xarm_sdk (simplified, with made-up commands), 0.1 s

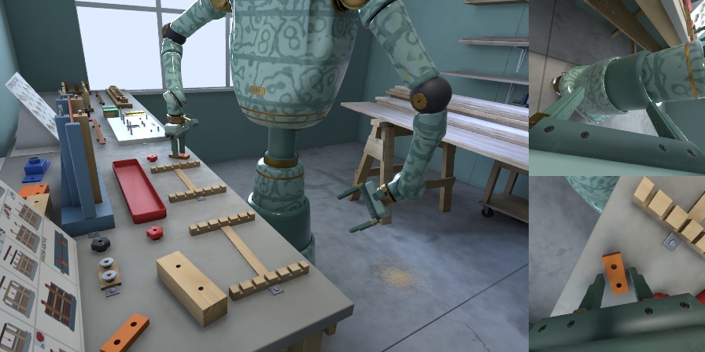R 165 -379 823, 0 0 -100, 90 43 0, 44. L -7 276 739, 30 -72 -62, -45 -68 58, 110. Base. Camera 898 647 1258, -72 -58 -39, -64 77 4
right.set_servo_cartesian([164.9, -378.8, 822.6, -179.9, -0.1, 115.2])
right.set_gripper_position(341)
left.set_servo_cartesian([-7.0, 276.3, 738.5, 137.2, -32.0, -7.5])
left.set_gripper_position(850)
base.move(0.0, 0.0, 0.0)

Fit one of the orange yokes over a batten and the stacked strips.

right.set_servo_cartesian([164.9, -378.8, 815.3, -179.9, 0.0, 115.2])
left.set_servo_cartesian([-6.8, 276.3, 738.5, 137.2, -32.0, -7.5])
